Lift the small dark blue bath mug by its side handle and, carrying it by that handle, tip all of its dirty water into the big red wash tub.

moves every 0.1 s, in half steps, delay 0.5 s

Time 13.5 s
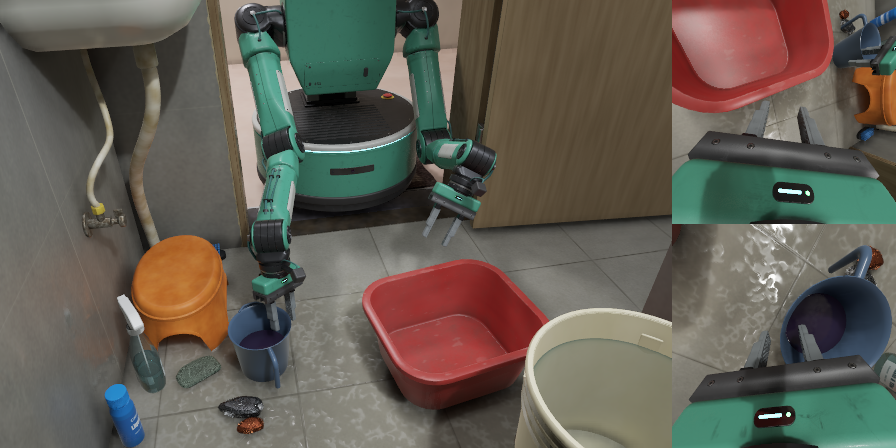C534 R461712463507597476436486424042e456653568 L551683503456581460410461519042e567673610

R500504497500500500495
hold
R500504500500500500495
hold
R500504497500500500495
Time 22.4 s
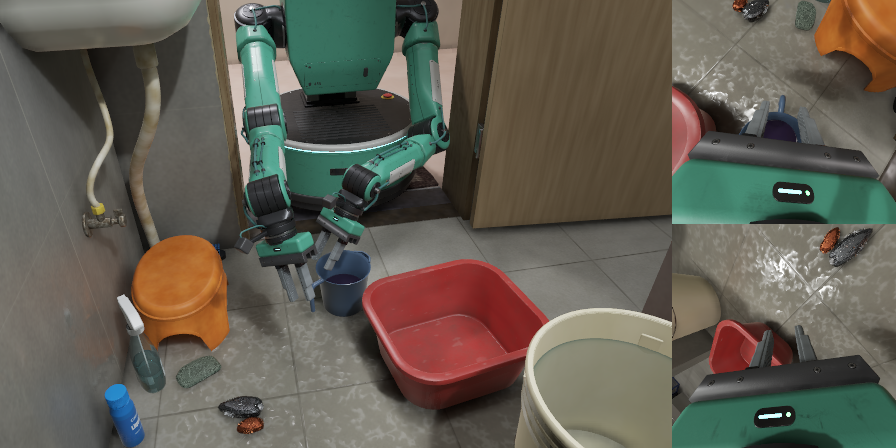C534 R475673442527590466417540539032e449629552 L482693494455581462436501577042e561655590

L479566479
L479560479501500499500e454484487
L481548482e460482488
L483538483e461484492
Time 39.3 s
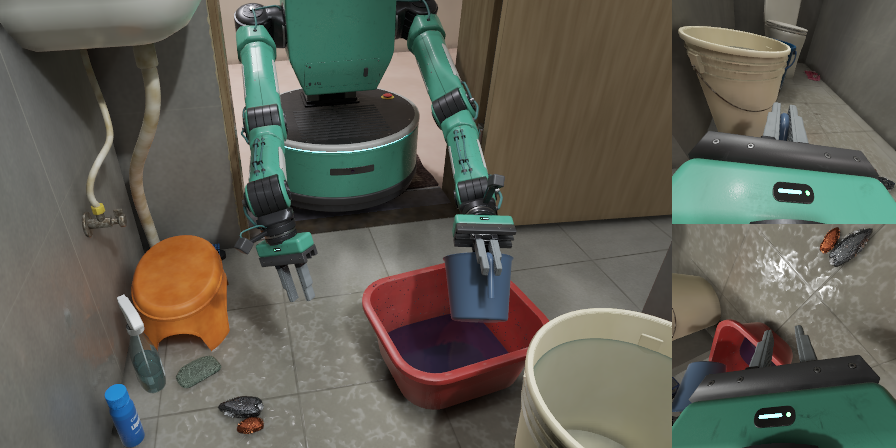C534 R475673442527590466417540539032e449629552 L561649431492520402400500508011e574629576

L413536556532522490500
L413536559530522489500
L414538563529522490500
L415538567529524490500
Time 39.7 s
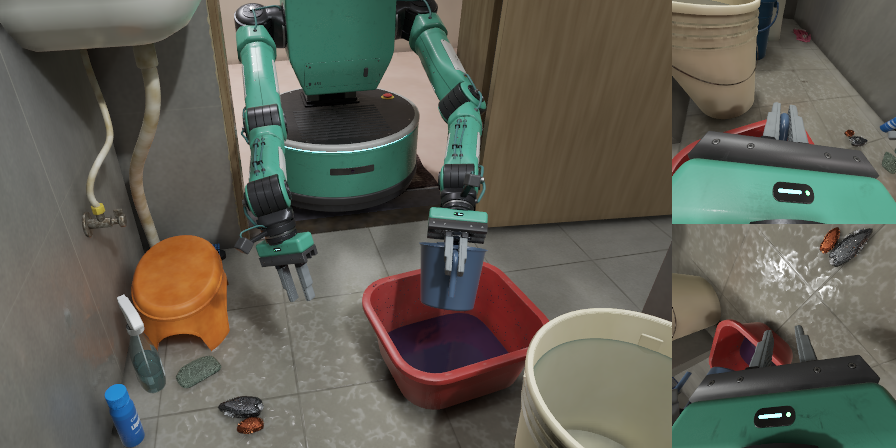C534 R475673442527590466417540539032e449629552 L546654437482542411402500520011e576628576

L415536570525524489500
L415534567522524488500e485500498
L411528563518526490500e480498496
L406520560513526494500e475502496
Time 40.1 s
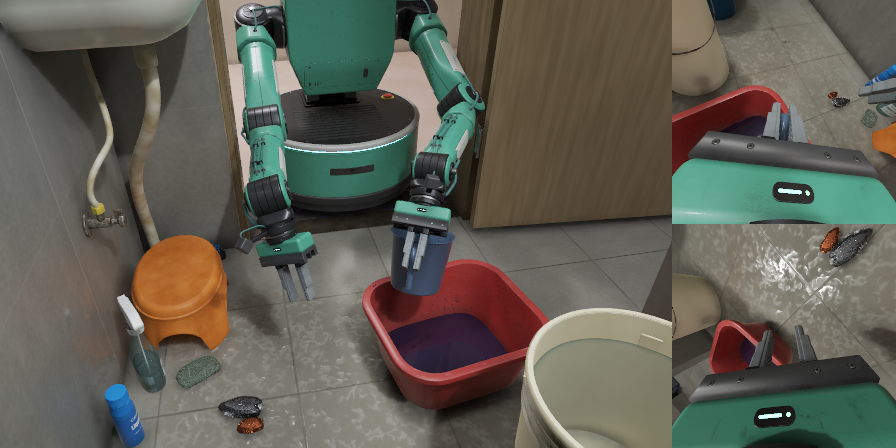C534 R475673442527590466417540539032e449629552 L525662452473565429407500536011e574629576

L405518556507526496500e472506498
L402516550504528499500
L408532547501528499500
L417552542500524500500
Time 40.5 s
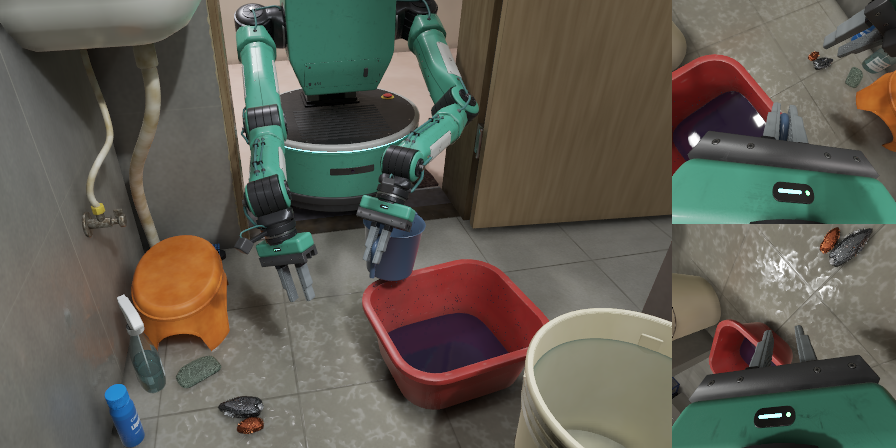C534 R475673442527590466417540539032e449629552 L506669467468579447415500552011e570630576

L443578529501518501500
L468598518501510501500
L485608508500504500500
L494606503500502500500
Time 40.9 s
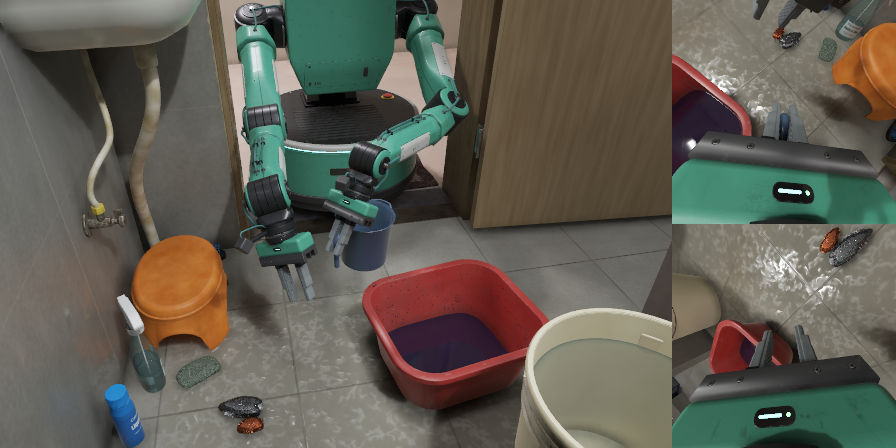C534 R475673442527590465417540539032e449629552 L485673480461582459427500569011e562633576

L500594500
L500578500
L501558499
L500542497
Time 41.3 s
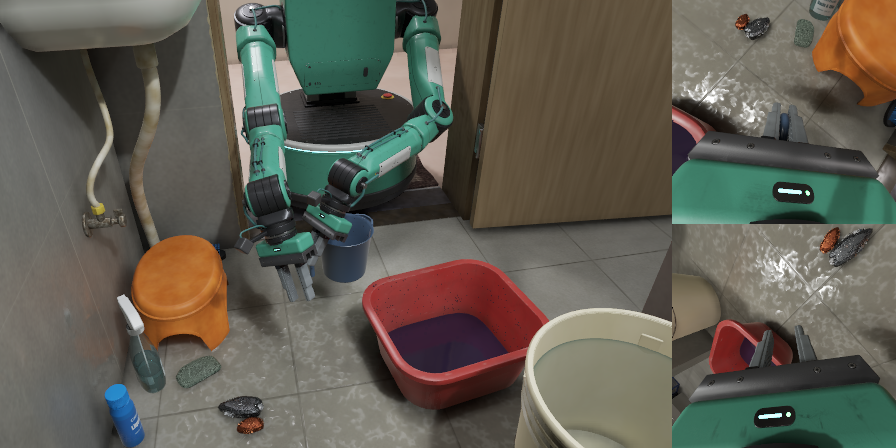C534 R475673442527590466417540539032e449629552 L474691486456582464436499577011e553641580

L500528497
L499522499
L501514499
hold
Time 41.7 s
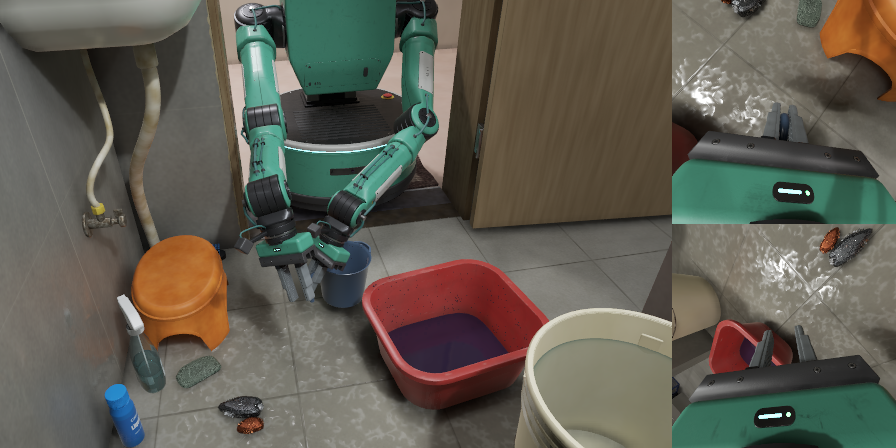C534 R475673442527590466417540539032e449629552 L474709487455582464437499577011e545645583

hold
L500506497500500503534
hold
hold
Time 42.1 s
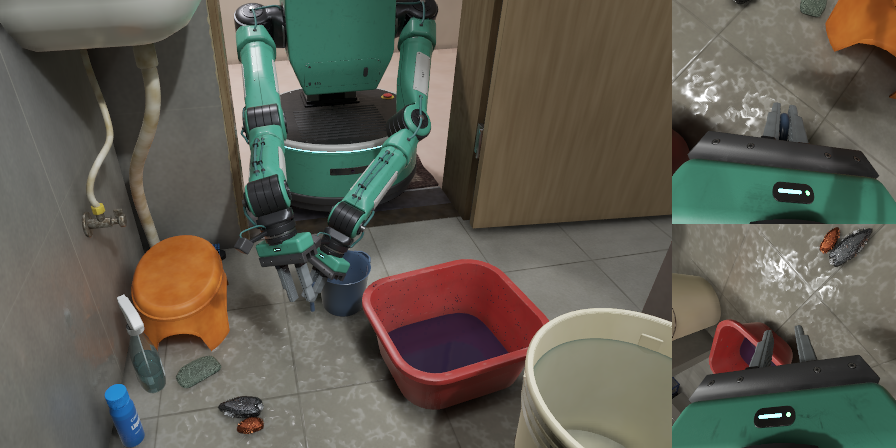C534 R475673442527590466417540539032e449629552 L474714486456582464436500577011e542644583

hold
L499504499500500500500
L499504499
hold
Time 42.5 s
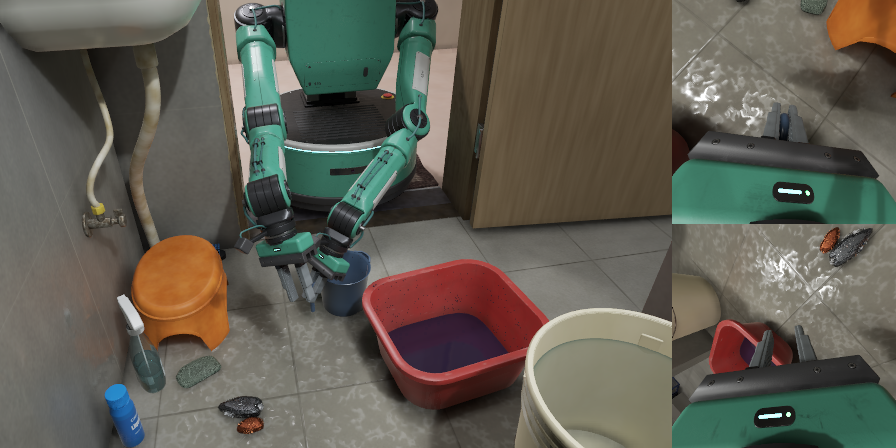C534 R475673442527590466417540539032e449629552 L474714486456582464436500577023e542645583

hold
L503498500
L510486505e546504497
L519468510
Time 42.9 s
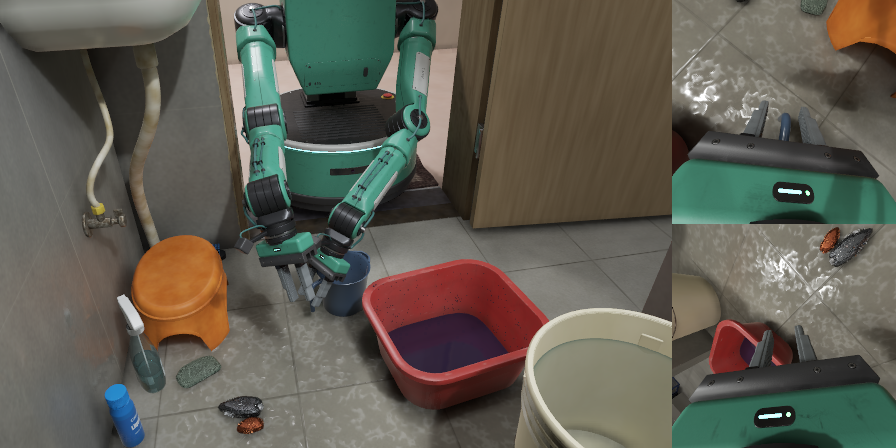C534 R475673442527590466417540539032e449629552 L474715487456582464436500577045e542645583

L529446517
L536430522
L539420519
L533416510
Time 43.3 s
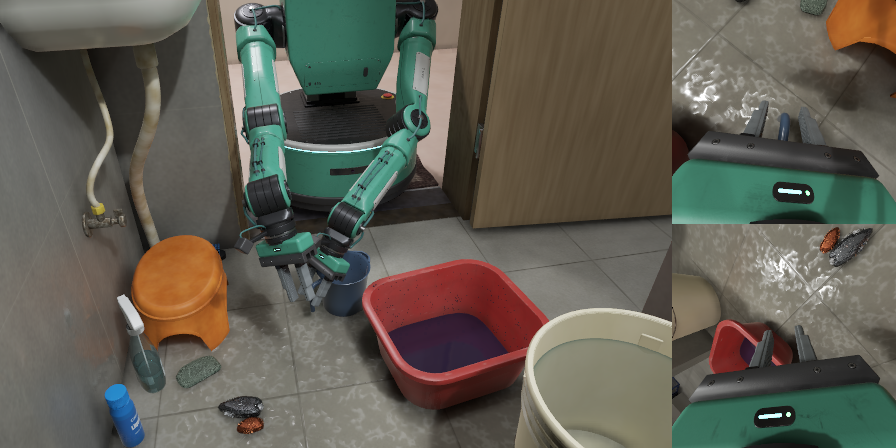C534 R475673442527590466417540539032e449629552 L475714487456582464436500577045e546645583

L527416497
L519432488
L509456484
L504480486
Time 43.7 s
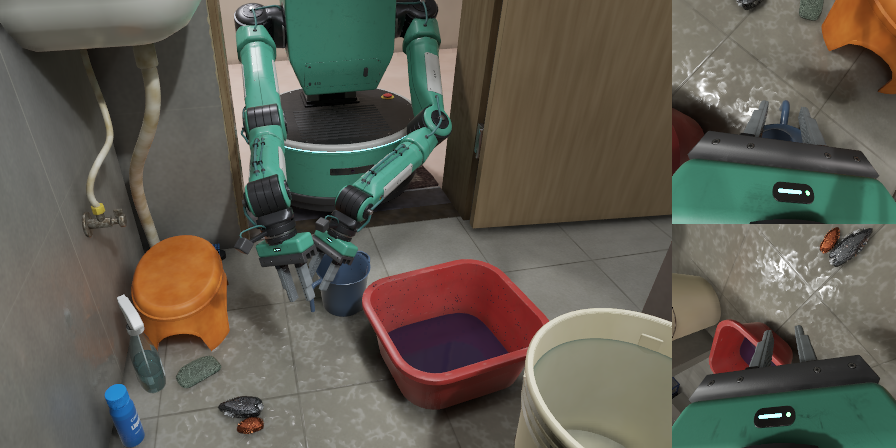C534 R475673442527590466417540539032e449629552 L480703491456582464436500577045e559646583

L500492492
hold
hold
hold
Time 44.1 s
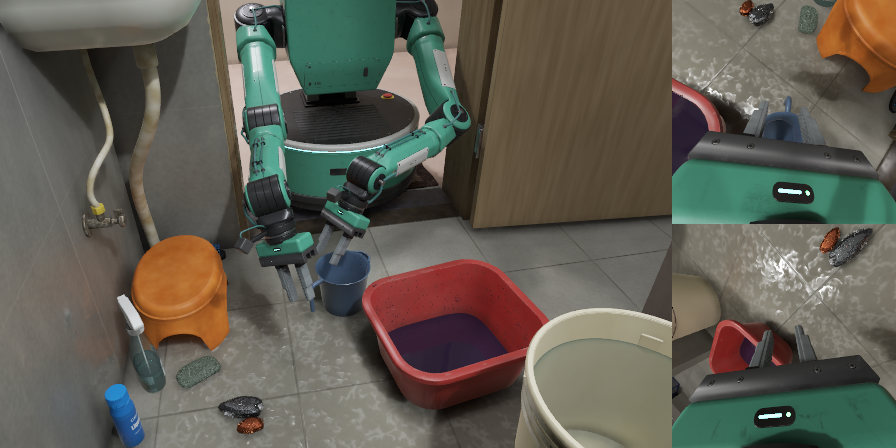C534 R475673442527590466417540539032e449629552 L486684491456582464436500577045e569641581

hold
hold
L499504501e510494499
hold
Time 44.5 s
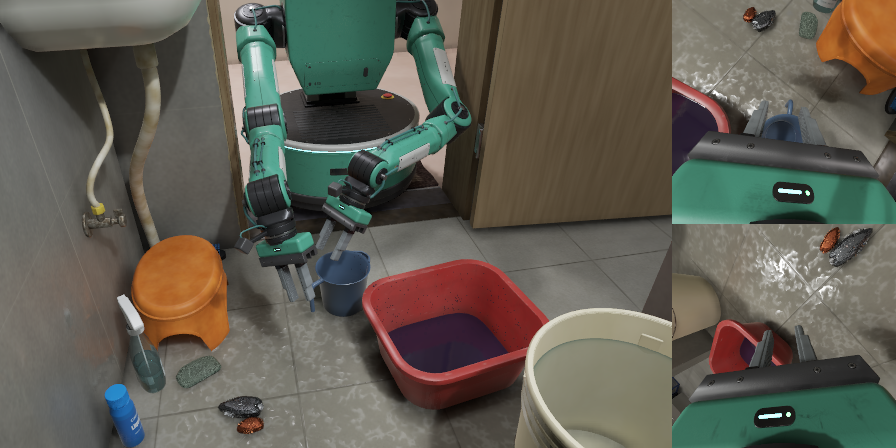C534 R475673442527590466417540539032e449629552 L486682489456582464436500577045e569640581

hold
hold
hold
hold
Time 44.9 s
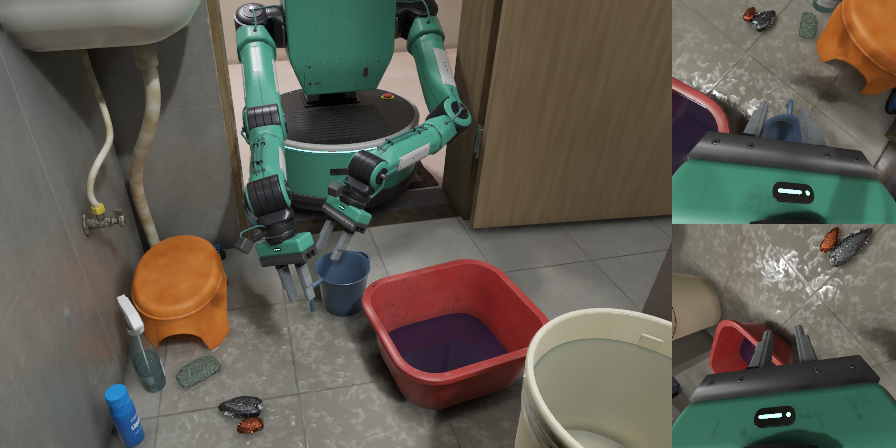C534 R475673442527590466417540539032e449629552 L486682489456582464436500577045e569640580

hold
hold
hold
hold
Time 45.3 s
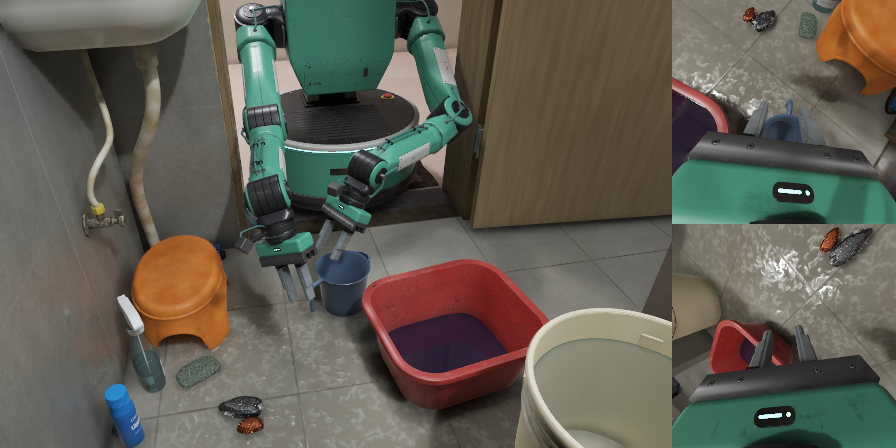C534 R475673442527590466417540539032e449629552 L486682490456582464436500577045e569640580

hold
hold
hold
hold
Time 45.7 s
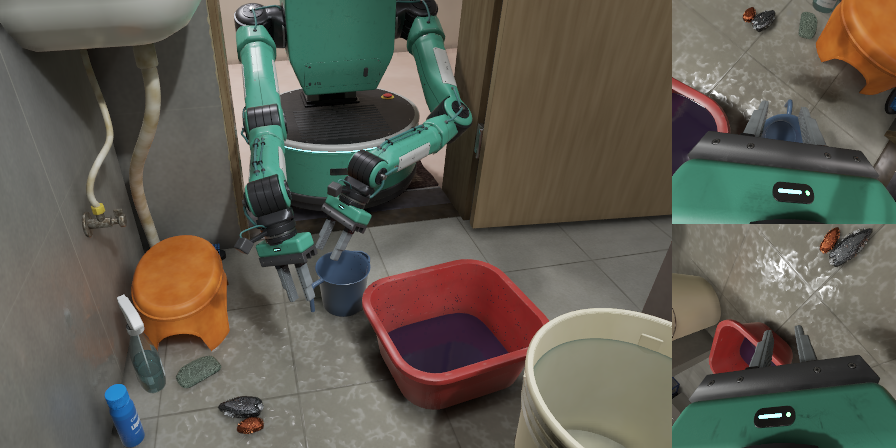C534 R475673442527590466417540539032e449629552 L486682490456582464436500577045e569640580

hold
hold
hold
hold
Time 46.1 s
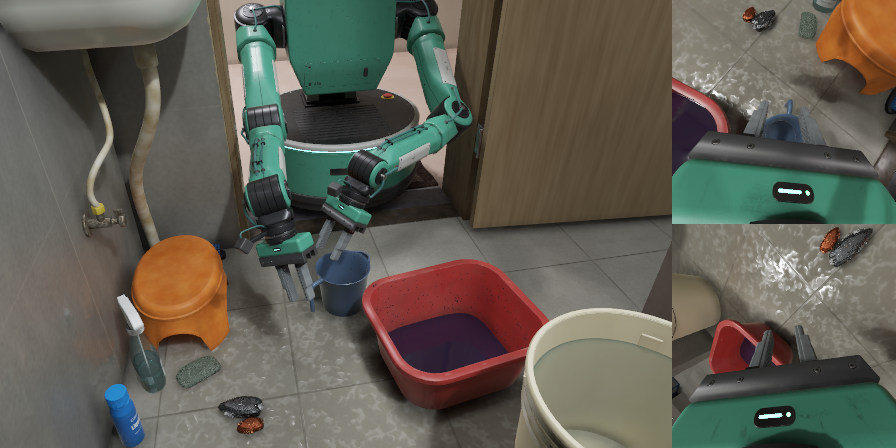C534 R475673442527590466417540539032e449629552 L486682490456582464436500577045e569640580

hold
hold
hold
hold
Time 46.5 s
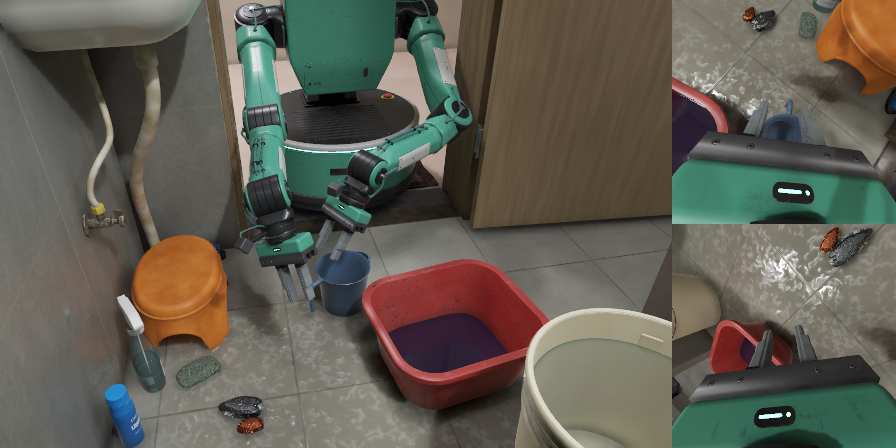C534 R475673442527590466417540539032e449629552 L486682490456582464436500577045e569640580

done
